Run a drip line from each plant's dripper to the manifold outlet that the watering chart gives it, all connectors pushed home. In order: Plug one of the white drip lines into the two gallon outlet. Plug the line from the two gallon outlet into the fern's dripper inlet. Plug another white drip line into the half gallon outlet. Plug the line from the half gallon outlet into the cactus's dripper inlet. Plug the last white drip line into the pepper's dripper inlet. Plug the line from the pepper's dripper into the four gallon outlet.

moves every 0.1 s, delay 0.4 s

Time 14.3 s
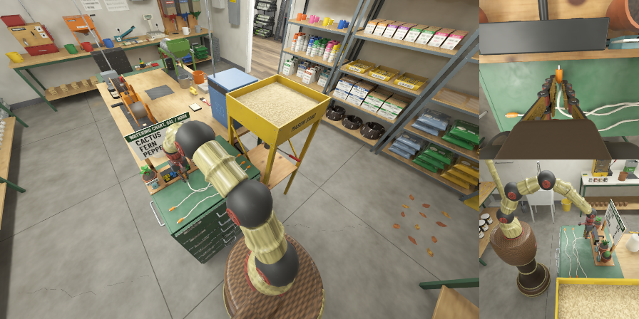C549 R414711394500600500577500564011e471576334

hold
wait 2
R498499505500499500500
R495499510500497500500
R494499511500497500500
R496498509500497500500
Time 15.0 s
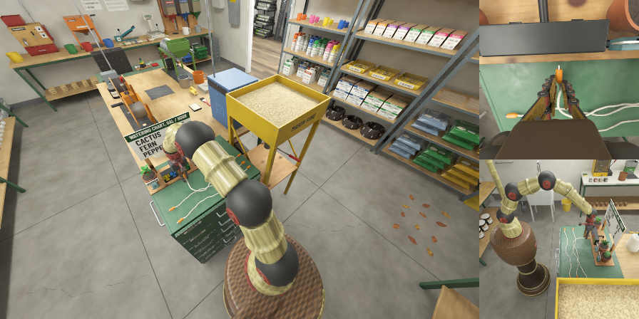C549 R413711395500600500577500564011e471576334

R497497506
R499497504
R499497503501500501500
R498497504
R497497505
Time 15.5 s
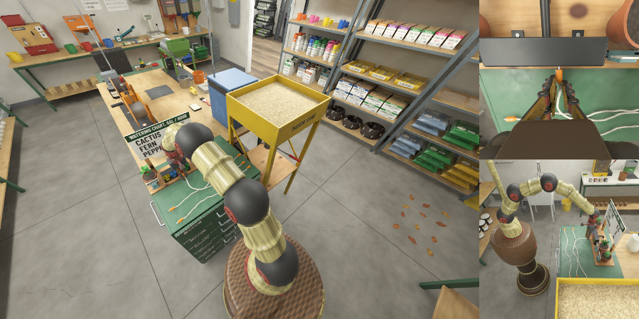C549 R411712399500600500574500567011e469580336

R496496506501500502500
R496496507502500502500
R495496508
R494495509
R493495510
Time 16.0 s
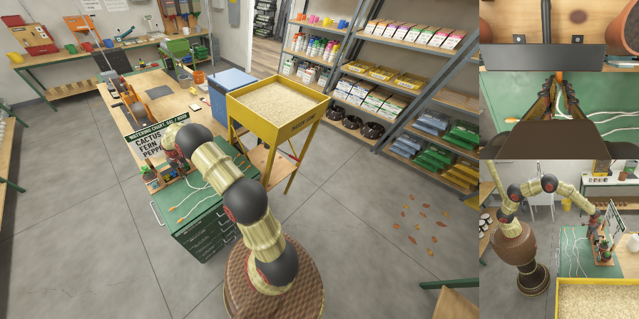C549 R409711401500600500574500568011e468581338

R492495511503500503500
R493494510
hold
R493493510504500503500
hold
